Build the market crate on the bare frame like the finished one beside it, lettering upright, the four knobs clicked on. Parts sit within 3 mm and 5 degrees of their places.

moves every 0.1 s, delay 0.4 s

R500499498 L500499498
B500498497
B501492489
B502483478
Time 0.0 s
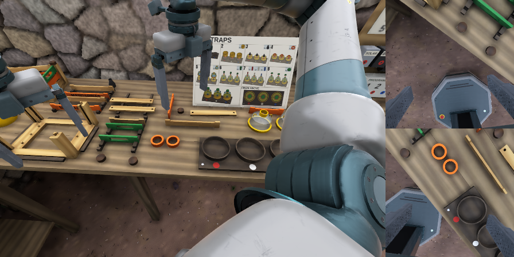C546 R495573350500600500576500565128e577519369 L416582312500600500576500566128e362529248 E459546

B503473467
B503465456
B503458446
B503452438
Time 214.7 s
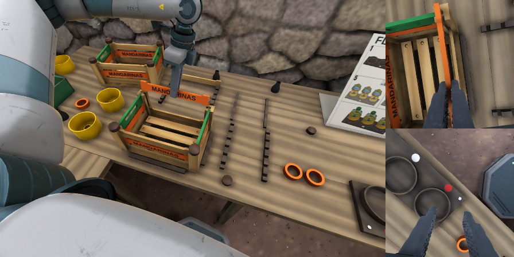C554 R634589264500600500404500471046e660546187 L483603364480597489530517594007e412531360 E524553

L498510499
L499511499
L500508499
L501504499499500499500
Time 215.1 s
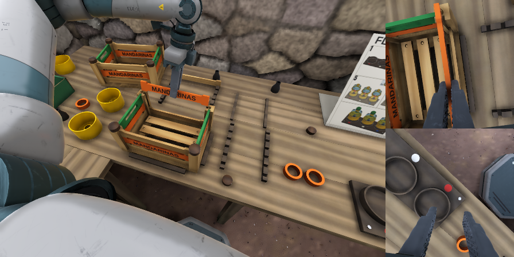C553 R634589264500600500404500471046e660546187 L483604364480597489530517594007e412532360 E524553

L500502500500500498500
L500501500501500498500
L499501501504500498500
L499502500507500497500
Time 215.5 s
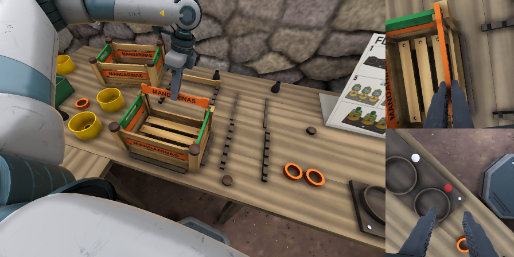C553 R634589264500600500404500471046e660546187 L483607364480597488530517594007e412533361 E524553

L498503499510500496500
L498506499511500496500
L498507498510500497500
L499506498507500498500
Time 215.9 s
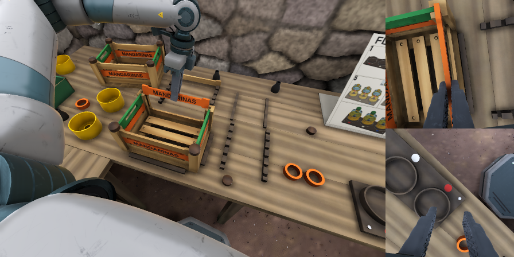C553 R634589264500600500404500471046e660546187 L483608364482598492530514594007e411534360 E524553

L499503498
hold
hold
L499511499
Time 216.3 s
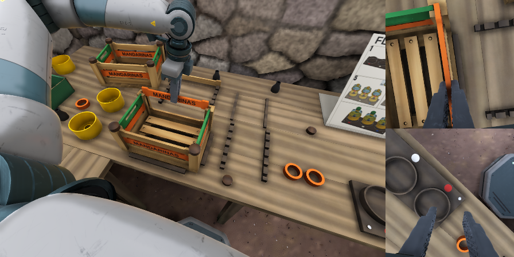C553 R634589264500600500404500471046e661546187 L483610364486599503531501595007e408534359 E524553

L499522500
L499534500e504516504
L499538500e504518504
L499533500e503514503
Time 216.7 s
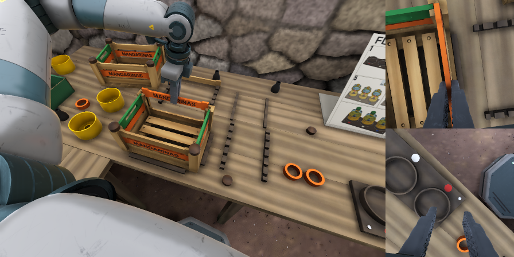C553 R634589264500600500404500471046e660546187 L483611363487599504531500595007e407535359 E524553

L499524499500500500511e504512503
L499512499
L499505499
hold
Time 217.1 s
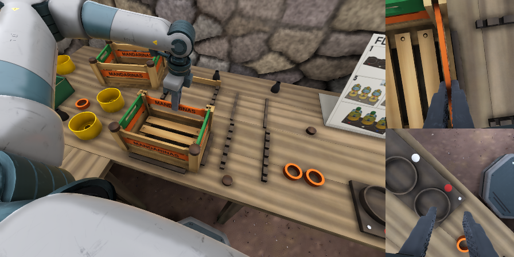C553 R634590264500600500404500471046e660546187 L483623364486599504531500595007e409540360 E524553

hold
hold
L499489499
L500477501
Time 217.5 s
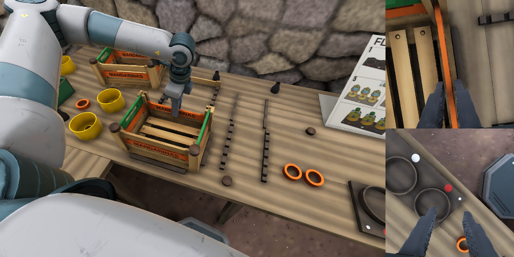C553 R634590264500600500404500471046e660547187 L483627364486599504531500595018e409543361 E524553

L504463513
L509457528
L515466548
L521480564500500500508e528492508
L523495574e535498510
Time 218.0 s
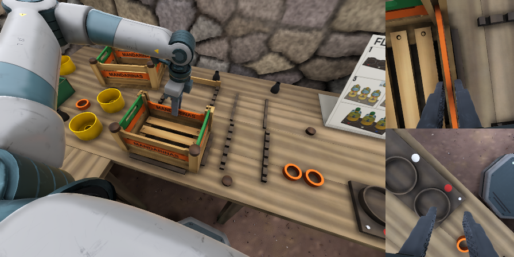C553 R634590264500600500404500471046e660547187 L483623364486599504531500595018e409540360 E524553

L524502578
L524504579
L525505578502500499500
L524508576
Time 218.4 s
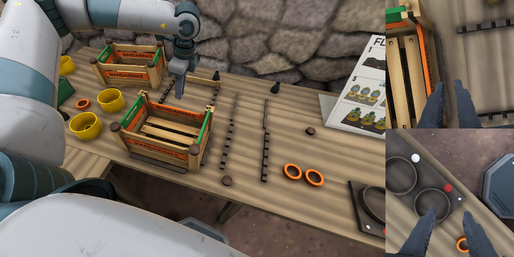C553 R634590264500600500404500471046e661547187 L489613380486599503531501595026e416536362 E524553

L523511572
L518519561502501500500
L514525547
L508526529
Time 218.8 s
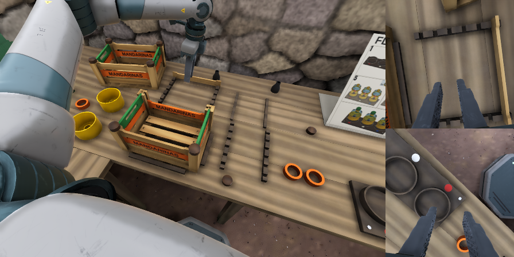C554 R634590264500600500404500471046e660546187 L497613407486599503530502595026e433539366 E524553

L503522514
L500514505
hold
hold
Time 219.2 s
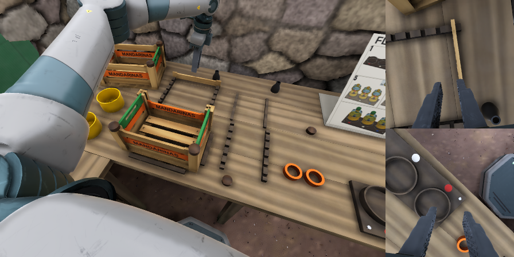C554 R633590264500600500404500471046e660546187 L503620426486599503531501595026e450545367 E524553

hold
hold
hold
L498509499
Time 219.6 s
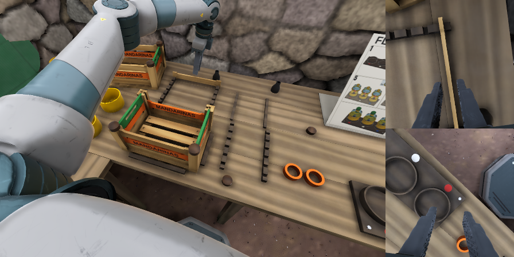C554 R633589264500600500404500471046e660546187 L504624429486599504531500595026e451547367 E524553

L498520499
L498530498
L499532499
L499527499
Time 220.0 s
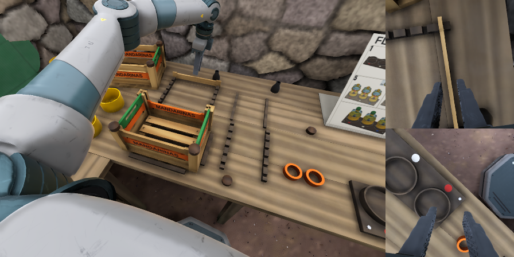C554 R633590264500600500404500471046e660546187 L504624429486599505531500595026e451548367 E524553

L499518499
L498510499
hold
hold
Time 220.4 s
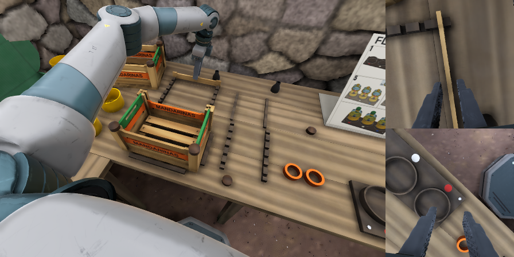C554 R633590264500600500404500471046e660546187 L504634429486599504531500595026e452553367 E524553

L498499499500500500474
L499499499
hold
hold
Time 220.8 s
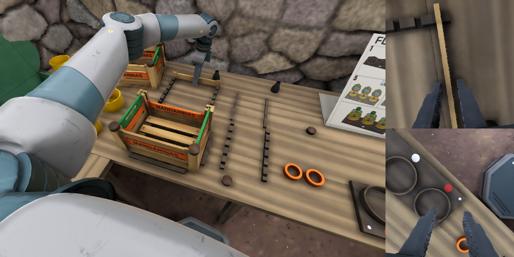C554 R633590264500600500404500471046e660546187 L504638429486599505531500595026e452555367 E524553

hold
hold
L498491499
L498482499
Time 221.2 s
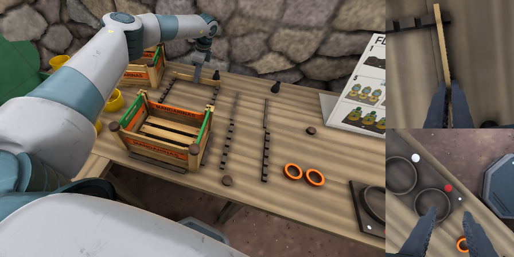C554 R633590264500600500404500471046e660546187 L504638429486599504531500595007e452555367 E524553

L497468495
L496459488499500500500
L490454472497500501500e477470499
L484454455496500501500
L479458441495499502500
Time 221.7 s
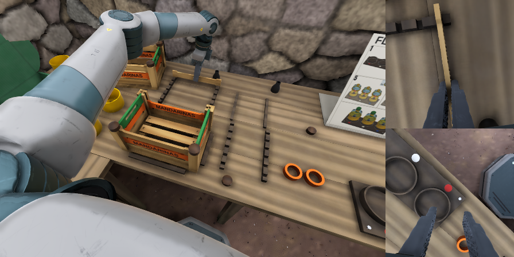C554 R633590264500600500404500471046e660546187 L504633428486599505531500595007e451552367 E524553

L476463433494499502500
L476466430494499502500
L476468429493500502500
L476468428493500503500e464480490
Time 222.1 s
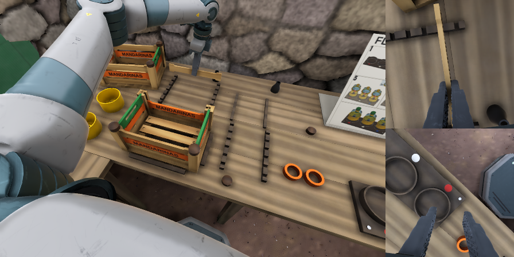C554 R633590264500600500404500471046e660546187 L501620419486599503531502595007e444544367 E524553

L475469429493500503500
L475471429494499503500
L476476432494499502500
L480489442495500502500
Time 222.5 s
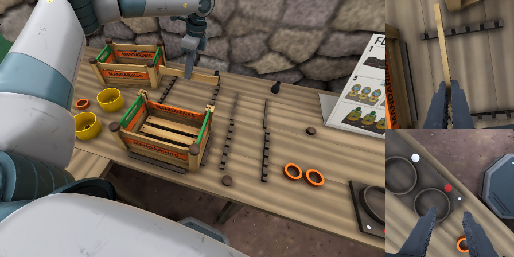C554 R634590264500600500404500471046e660547187 L493607393483599496531509595007e425535364 E524553

L484503454
L490512471497500501500
L495514486e498505500
L498510495
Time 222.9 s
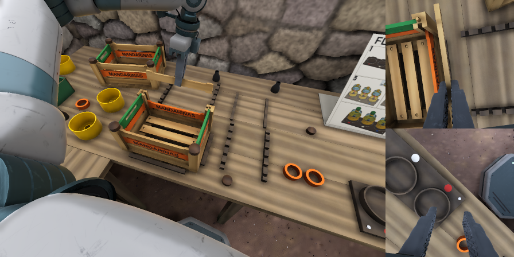C553 R634590264500600500404500471046e660546187 L485599371481598491530514594007e414530361 E524553

hold
hold
hold
L499500500
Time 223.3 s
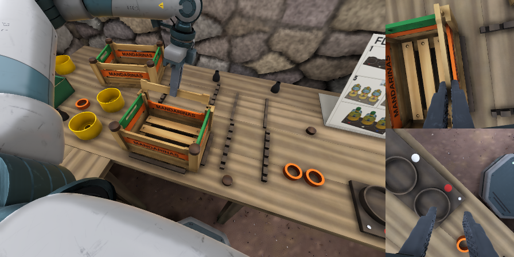C553 R634590264500600500404500471046e660546187 L483603364480597489530517594007e412532360 E524553

L499502501
L499506501
L499509500
L499509499
L500506499
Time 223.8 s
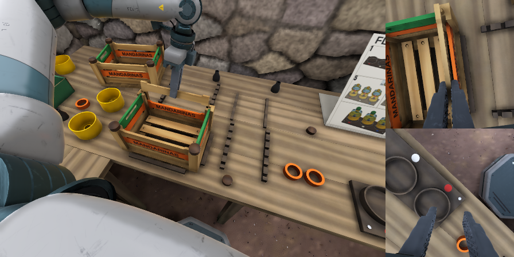C553 R634589264500600500404500471046e660546187 L483604364480597489530517594007e412532360 E524553

L500503499499500499500
L500502500
L500501501501500498500
L500501501504500498500
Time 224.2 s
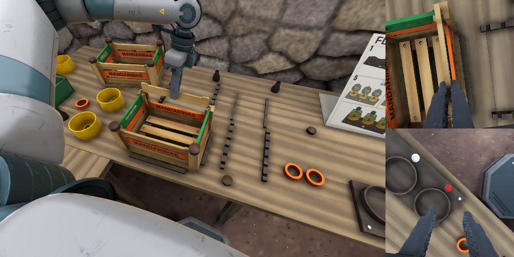C553 R634589264500600500404500471046e660546187 L483606364480597489530517594007e412533360 E524553

L499502500508500497500
L499503499511500496500
L498506499511500496500
L498509499510500497500
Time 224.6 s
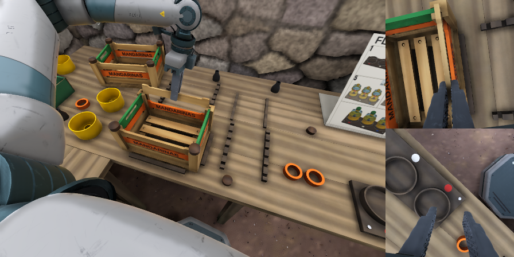C553 R634589264500600500404500471046e660546187 L483607364481598489531517594007e412534360 E524553

L498515499506500498500
L499519499
L499519499
L499515499
